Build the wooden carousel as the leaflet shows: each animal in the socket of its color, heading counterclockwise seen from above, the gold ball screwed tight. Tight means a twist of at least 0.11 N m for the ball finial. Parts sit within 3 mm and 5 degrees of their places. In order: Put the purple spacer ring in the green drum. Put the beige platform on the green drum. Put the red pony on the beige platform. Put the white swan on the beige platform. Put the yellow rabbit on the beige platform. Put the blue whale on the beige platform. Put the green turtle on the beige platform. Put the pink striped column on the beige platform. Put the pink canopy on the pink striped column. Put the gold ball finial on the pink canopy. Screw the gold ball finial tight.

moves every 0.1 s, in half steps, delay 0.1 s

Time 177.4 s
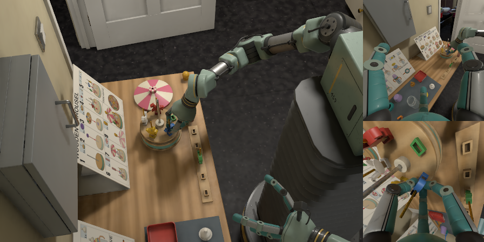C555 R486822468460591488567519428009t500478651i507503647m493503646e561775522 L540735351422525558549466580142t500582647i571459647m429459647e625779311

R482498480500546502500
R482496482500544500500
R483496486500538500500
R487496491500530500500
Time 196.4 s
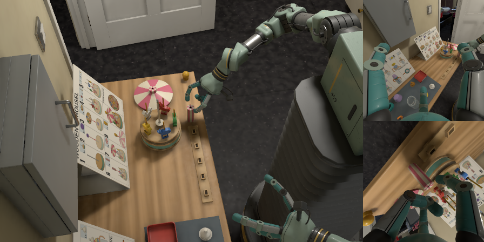C555 R508827499443576469433435464052t500527599i532518647m468518647e599765555 L540735351422525558549466580142t500582647i571459647m429459647e625778311

R491512495t500501502
Rt500501502
Rt500501502
R502498500
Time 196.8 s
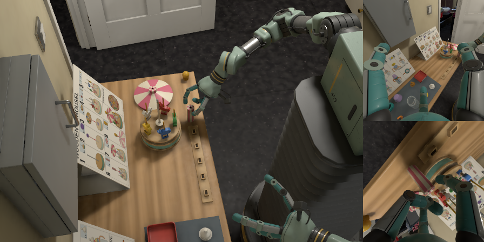C555 R506829498443576469433435464053t500529602i532518647m468518647e598768553 L540735351422525558549466580142t500582647i571459647m429459647e625778311

hold
Ri491495500m509495500
Ri493496502m507496502
Ri493496502m507496502
Ri493496501m508496501
Ri491495500m510494499
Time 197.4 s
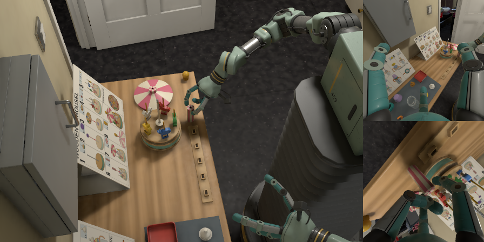C555 R506829498443576469433435464042t500529602i525514649m475514649e598768553 L540735351422525558549466580142t500582647i571459647m429459647e625778311

Ri490494499m511494498
Ri489494498m512494497
Ri487494497m512494497
hold
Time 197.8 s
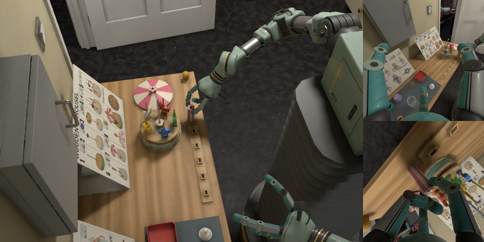C555 R506829498443576469433435464034t500529602i521510650m480510649e598768553 L540735351422525558549466580142t500582647i571459647m429459647e625778311

Ri488496496m512497496
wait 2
R500470500500502500500
R496438496500504500500
R485402490500508500500
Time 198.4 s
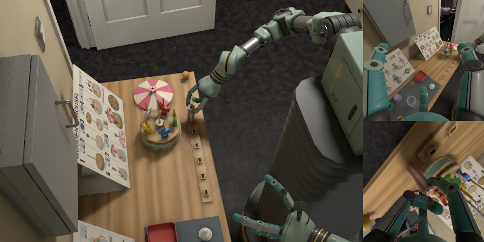C555 R506827498443576470433435464033t500529602i520508650m480509650e598768553 L540735351422525558549466580142t500582647i571459647m429459647e625778311

R476386483500512500500
R470378481500516500500
R468376478500518500500
R468374478500518500500
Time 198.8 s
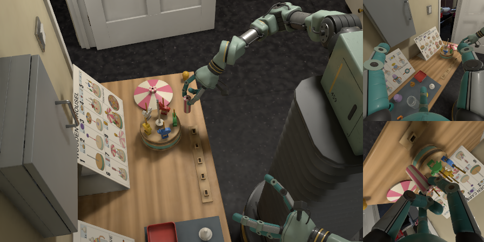C555 R502808495441576474430435469032t500529602i520508650m480509650e593763555 L540735351422525558549466580142t500582647i571459647m429459647e625778311

R468374478500518500500
R466376476500518500500
R463378474500518500500
R453384469500518500500e403482453
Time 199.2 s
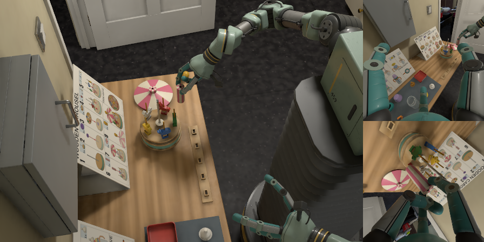C555 R496787492438576481427435477032t500529602i520508650m480509650e581759553 L540735351422525558549466580142t500582647i571459647m429459647e625778311

R444394464500518500500
R431424454500518500500
R425452451500516502500
R431478454500512502500
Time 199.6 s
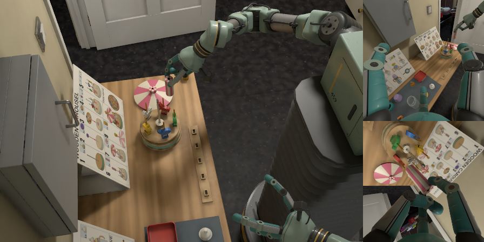C555 R485771485437576487425435485032t500529602i520508650m480509650e564755544 L540735351422525558549466580142t500582647i571459647m429459647e625778311

R445490466500508502500
R468494480
R489496493500502500500
hold
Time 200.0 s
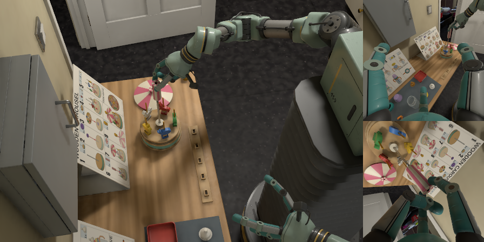C555 R476769480436576490425435489032t500529602i520508650m480509650e554756534 L540735351422525558549466580142t500582647i571459647m429459647e625778311

hold
R502498500
hold
R500506500496500502500
R500512500494500501500
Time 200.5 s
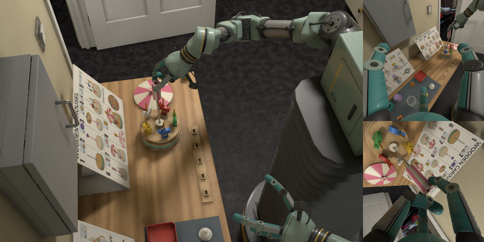C555 R476769480436576491425435489032t500529602i520508650m480509650e553756533 L540735351422525558549466580142t500582647i571459647m429459647e625778311

R502520502
R502522500
R502522500
R502524500
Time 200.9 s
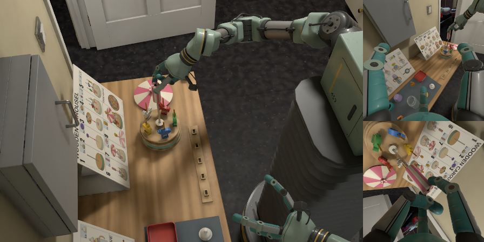C555 R475772480436576489425435491032t500529602i520508650m480509650e555758534 L540735351422525558549466580142t500582647i571459647m429459647e625778311

R502528500
R502534500
R504550500
R504568500
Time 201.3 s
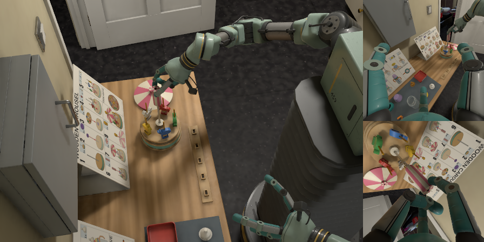C555 R475777479436576489425435491032t500529602i520508650m480509650e557761533 L540735351422525558549466580142t500582647i571459647m429459647e625778311

R504584502
R502592502
R502592500
R502584500
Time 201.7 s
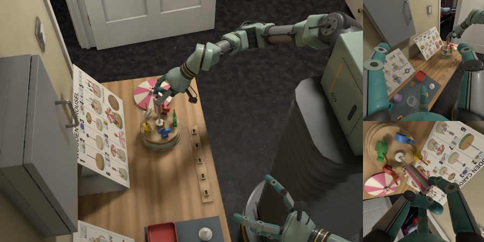C555 R475791480436576489425435491032t500529602i520507650m480509650e562767533 L540735351422525558549466580142t500582647i571459647m429459647e625778311

R502564500
R502548500
R502534500
R504526500
